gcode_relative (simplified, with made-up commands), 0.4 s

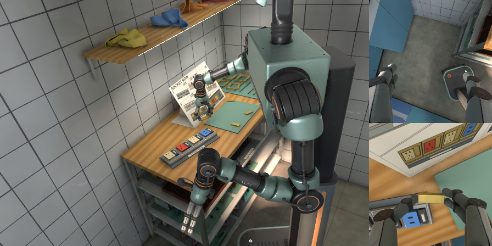R 344 -553 83, 0 0 -100, -84 -54 0, 48, tips 0 -33 146, 12 31 146, -12 34 147. L 384 248 217, 30 0 -96, -35 -93 -11, 126, tips 0 75 145, 12 -74 147, -12 -74 147. Base. Camera 284 859 1011, 11 -82 -56, -99 -3 -15

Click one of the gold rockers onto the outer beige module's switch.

T1 G91 G1 X47.2 Y68.0 Z3.0 A-0.1 B0.1 C29.1 S45.7
T1 M100 (thumb) 0.0 -0.9 -0.5
T1 M100 (middle) 0.0 1.3 0.3
T2 G91 G1 X0.4 Y0.3 Z-0.2
